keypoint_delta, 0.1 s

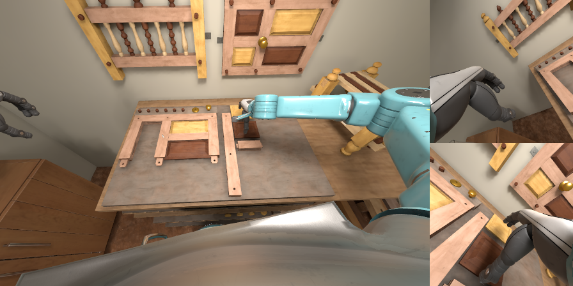R 126 465 456, -1 99 13, -4 -13 99, 96, tips 15 -21 118, 21 114 119, 4 115 120. L -497 281 262, -6 98 20, 29 21 -93, 54, tips 15 -12 125, 21 -81 126, 4 -82 125. Base. Head -11 55. Camera 567, 0 82 57, 100 0 0

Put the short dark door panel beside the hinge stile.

R523528510500499497501501498t500500500i500500500m500500500 L500500500501501496499499504t500501500i500499500m500500500 B500500500 E501500
